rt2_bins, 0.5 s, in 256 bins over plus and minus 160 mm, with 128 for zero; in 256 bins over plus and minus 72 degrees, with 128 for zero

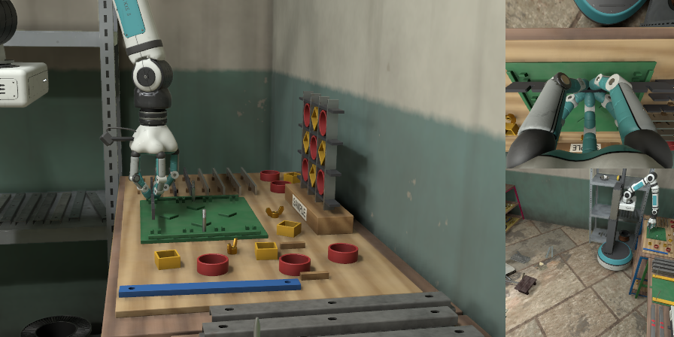R 423 -148 72, -1 0 -100, 81 59 -1, 6, tips 0 -15 144, 12 -6 144, 6 10 144, -3 5 140, -11 -3 144. Base. Camera 400 -1490 414, 17 96 -21, 98 -17 1

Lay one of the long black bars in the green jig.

0 129 115 119 128 128 128 255 128 128 128 128 129 128 128 128 128 128 128 128 128 128 128 128 128 128
